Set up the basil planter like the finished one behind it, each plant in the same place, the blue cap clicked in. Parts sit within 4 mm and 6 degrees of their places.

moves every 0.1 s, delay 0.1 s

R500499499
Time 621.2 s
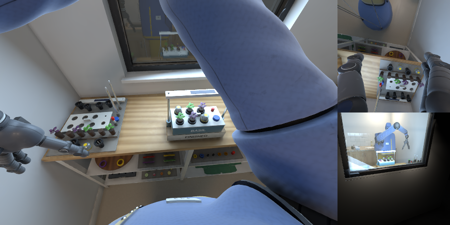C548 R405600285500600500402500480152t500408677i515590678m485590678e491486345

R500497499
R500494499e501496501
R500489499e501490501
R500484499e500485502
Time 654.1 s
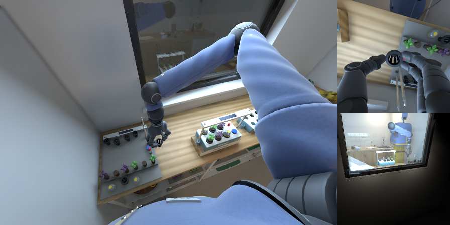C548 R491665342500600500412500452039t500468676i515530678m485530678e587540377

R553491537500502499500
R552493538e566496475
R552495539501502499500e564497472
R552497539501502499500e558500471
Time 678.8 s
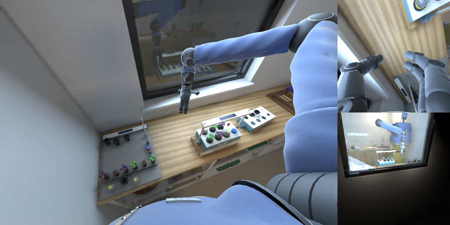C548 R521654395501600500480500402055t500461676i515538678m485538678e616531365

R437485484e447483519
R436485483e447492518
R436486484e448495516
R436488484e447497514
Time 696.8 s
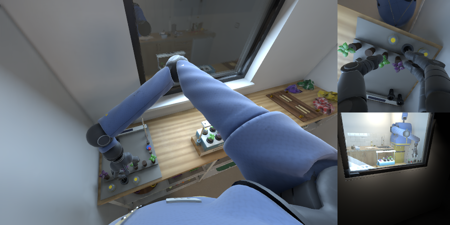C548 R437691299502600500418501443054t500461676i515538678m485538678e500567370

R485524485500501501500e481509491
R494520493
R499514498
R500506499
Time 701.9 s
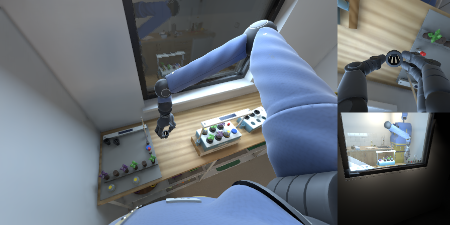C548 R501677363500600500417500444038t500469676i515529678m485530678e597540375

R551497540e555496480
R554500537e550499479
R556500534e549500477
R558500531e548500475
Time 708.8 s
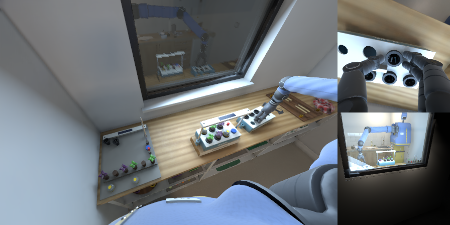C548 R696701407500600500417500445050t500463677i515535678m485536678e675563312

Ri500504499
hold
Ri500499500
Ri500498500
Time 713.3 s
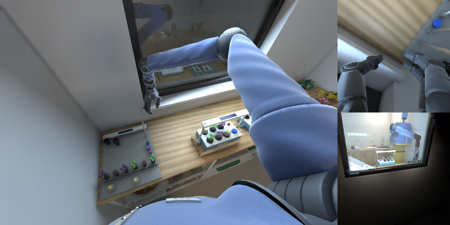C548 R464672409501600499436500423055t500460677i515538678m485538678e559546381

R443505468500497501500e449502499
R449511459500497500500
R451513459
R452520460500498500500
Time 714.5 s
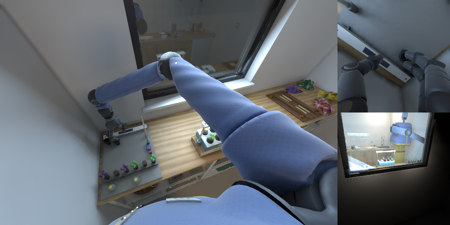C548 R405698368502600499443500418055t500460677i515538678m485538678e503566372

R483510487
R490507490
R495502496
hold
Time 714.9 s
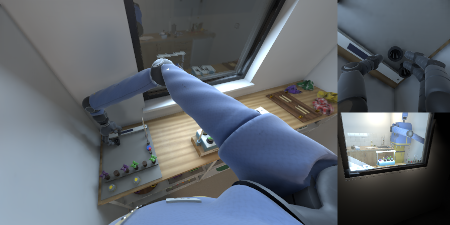C548 R398704363501600500444501417055t500460677i515538678m485538678e494572367

hold
hold
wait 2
R501500499
hold
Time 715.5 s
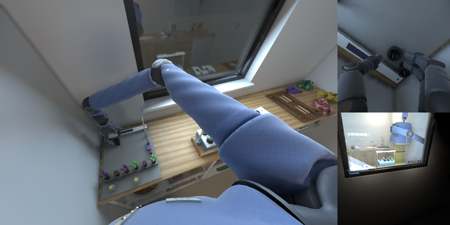C548 R398704363501600500444501417055t500460677i515538678m485538678e494572367

R501499500
hold
hold
hold
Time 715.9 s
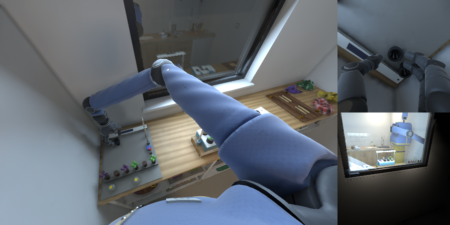C548 R398704364501600500444501417055t500460677i515538678m485538678e495572367

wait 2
R501504496
R502508494
R502509495
R501508497t500505500i500496500m500495500
R500507498i500495500
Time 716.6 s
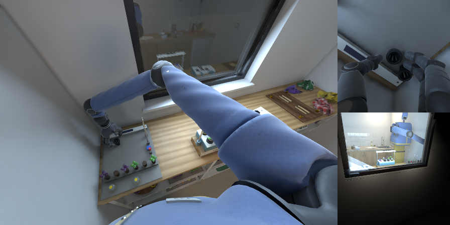C548 R399708362501600500444501417055t500460677i515538678m485538678e495575367

R500504499t500505500m500495500
R500501499t500505500i500495500m500494500
Rt500505500i500495500m500495500
R500499499t500505500m500494500
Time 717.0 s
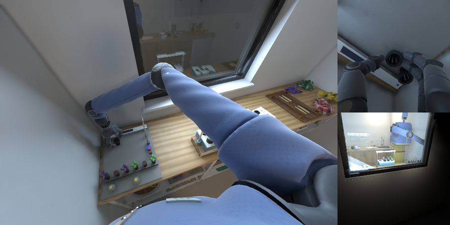C548 R399710362501600500444501417044t500466677i515533678m485532678e495576367

Rt500501500i500495500m500499500
Rt500503499i500499500m500497499
Rt500506498i500497499m500495498
R500498499t500508497i500496498m500494498
R503490501t500508498i500496499
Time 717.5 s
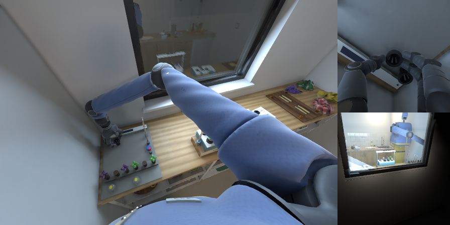C548 R399710362501600500444501417039t500468677i515530678m485530678e495576367

R508482505i500495499m500494499
R516476511500499500500
R524474516e524480513
R530471521499499500500t500508498m500493498e529477515
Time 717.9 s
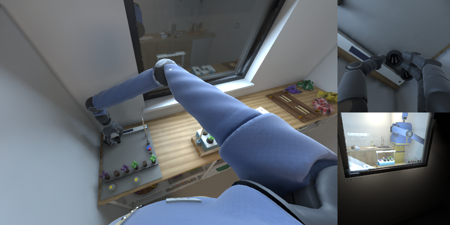C548 R404702366501600500445501417039t500469676i515530678m485530678e502568371

R534468525499498500500i500494499e535475515
R538464529
R542463532500498500500
R544465533500498499500
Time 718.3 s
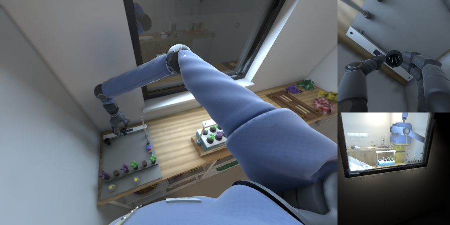C548 R419687377500600500446500416038t500469676i515530678m485530678e520556378

R544466534500498499500
R545471536e540476506
R546475537500498499500e542479505
R547481537e542486504
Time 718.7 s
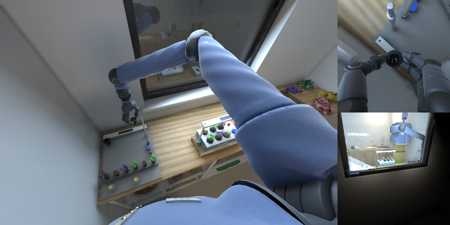C548 R439673393500600500449500414038t500469676i515530678m485530678e539544381

R550487537500498500500e541487502
R556493530
R560495521500499499500
R563496513500499499500
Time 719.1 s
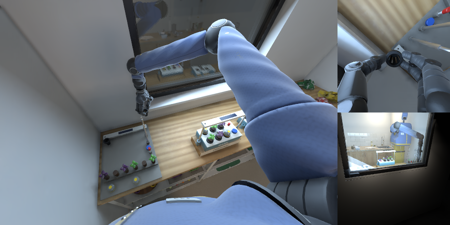C548 R462669407500600500451500413038t500469676i515530678m485530678e561540381

R564499507e556496495
R564500503e555498493
R564500500e556498490
R564501498e556499487
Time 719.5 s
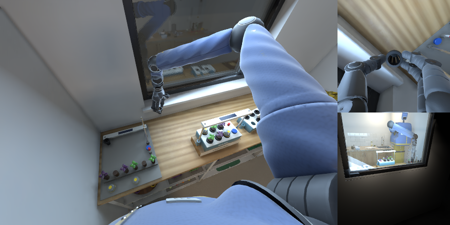C548 R490669410500600500452500412038t500469676i515530678m485530678e585539377

R565501497e557499484
R565501496e555500482
R563500496e553500480
R564500498500499499500e551501478
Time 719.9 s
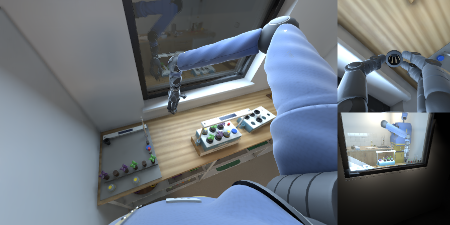C548 R518670409500600500452500412038t500469676i515530678m485530678e610537369

R564500499e550502476
R565501499500499499500e549503474
R564500499500498500500e547503472
R565499501500498500500e545501470
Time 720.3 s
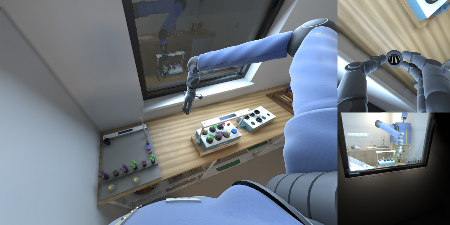C548 R546671409500600500453500411038t500469676i515530678m485530678e632538357

R565499502500498499500e540502471
R564499503500498499500e536504472
R563498504500497499500e534507472
R564499504500497499500e535517470
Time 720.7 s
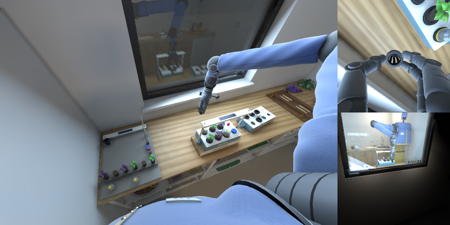C548 R574671411500600500457500410038t500469676i515530678m485530678e648539344

R565500504500497499500
R565501503500497499500
R564500503500497500500
R564501502500497500500e521507476
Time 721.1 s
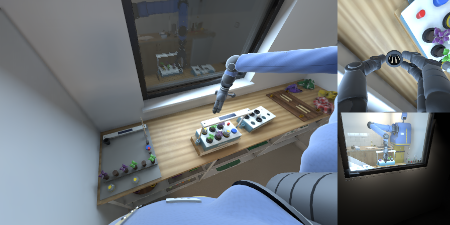C548 R603672413500600499461500408038t500469676i515530678m485530678e662544330

R564502502501497499500e517504479
R563502502501497499500e515504480
R564503501500497499500e514507481
R564502502500496499500e512512484
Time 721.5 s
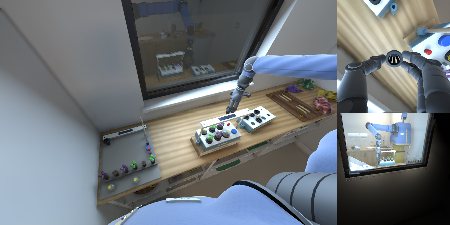C548 R631674414500600499466499406038t500469676i515530678m485530678e670546320

R564504501501496499500e511515485
R565505501501497499500e508512489
R565505500500497499500e503507496
R563504501500497499500e500505501
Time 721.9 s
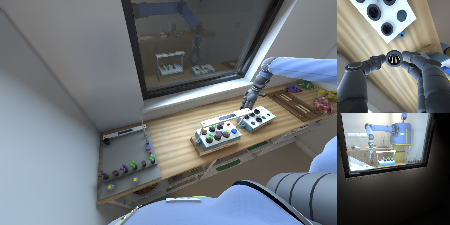C548 R660676415499600499471499404038t500469676i515530678m485530678e673550314

R563505501501496498500e499505502
R563506500501496499500e496507507
R562507500501497499500e493507512
R557509501501497499500
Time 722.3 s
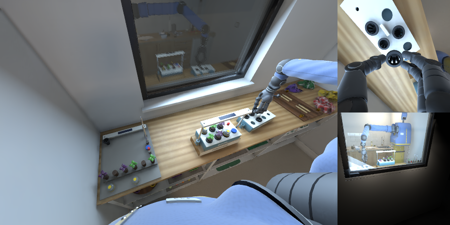C548 R688679415499600499476499403038t500469676i515530678m485530678e673552315

R550510501501497498500
R540510500501498498500
R529511500500499499500e487522520
R517511500500499499500e487524519
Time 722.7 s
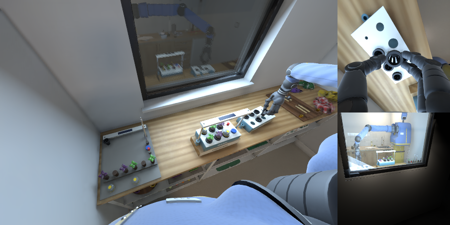C548 R708685415500600499480499402038t500469676i515530678m485530678e669557321

R509509499e489520514
R502503498
R499501497
hold
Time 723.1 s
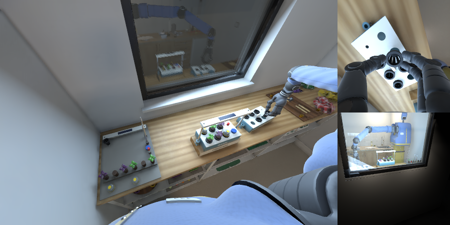C548 R712689415500600499480499402038t500469676i515530678m485530678e668561322

hold
hold
hold
R498498498
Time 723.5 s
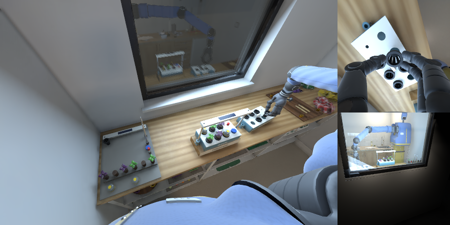C548 R712689416501600499480499402038t500469676i515530678m485530678e668561322

R497497498
hold
hold
hold
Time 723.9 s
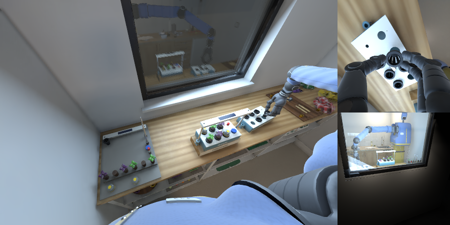C548 R712688416501600499480499402038t500469676i515530678m485530678e669560322

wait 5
R499497497
hold
Ri500493498
hold
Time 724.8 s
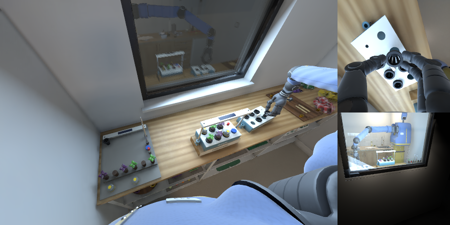C548 R712688415501600499480500402038t500469676i515530678m485530678e669560321

hold
R499505497
R499513496
R498517496
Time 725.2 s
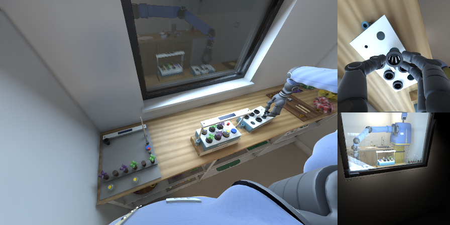C548 R712691415501600499480499402038t500469676i515530678m485530678e668562322

R498517498
R498515498
R499512498
R499508498
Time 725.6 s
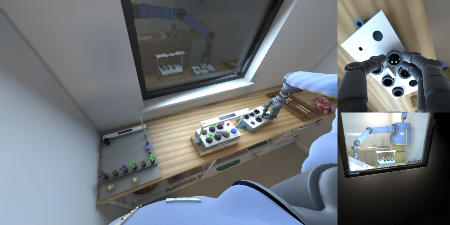C548 R712699415501600499480499402038t500469676i515530678m485530678e667566324

R499505498t500506499i500495499m500495499
R498502498t500502500i500498500m500498500
Rt500499500i500501500m500501500
Rt500498500i500502500m500502500
